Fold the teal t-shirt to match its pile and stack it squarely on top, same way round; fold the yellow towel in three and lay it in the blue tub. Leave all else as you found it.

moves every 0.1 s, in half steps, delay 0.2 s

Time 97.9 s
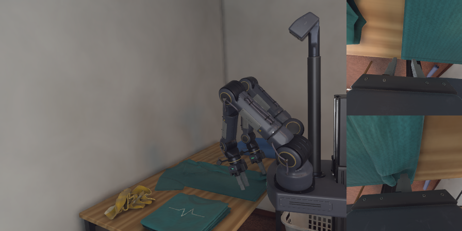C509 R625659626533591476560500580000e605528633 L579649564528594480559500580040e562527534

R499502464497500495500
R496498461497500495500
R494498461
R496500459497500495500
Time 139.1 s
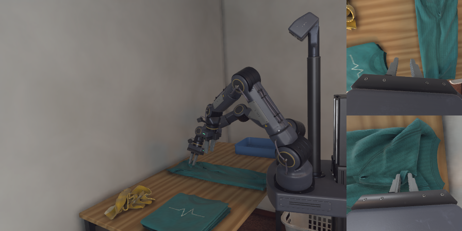C509 R520657689465593485427483566020e604571664 L540608595484597520578500562032e573514518

hold
hold
R502498498502500500500
R506500503502500498500
R513502508503500496500
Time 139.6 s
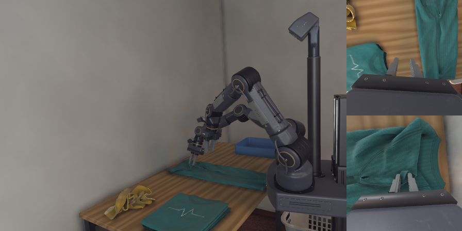C509 R520657689465593485427483566020e604570664 L540608595484597520578500562032e573514518

R521506511505502491500
R529508512508502487500
R530506500508502487500
R534504491506502487500
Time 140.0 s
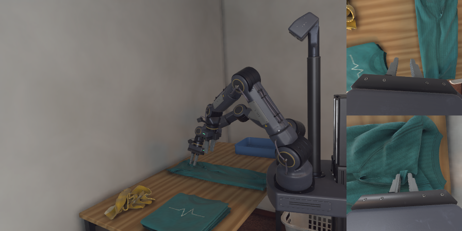C509 R523658691470595488426485566020e604569663 L540608595484597520578500562032e573514518

R531502480504502488500
R530500476503500490500
R528498474503500490500
R528498476501502490500
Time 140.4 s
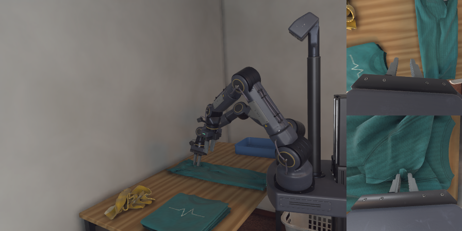C509 R529659689478597492426488566020e604564662 L540608595484597520578500562032e573514518

R524500471501506490500
R523500469501508490500
R519498466499508490500
R519498468499506490500
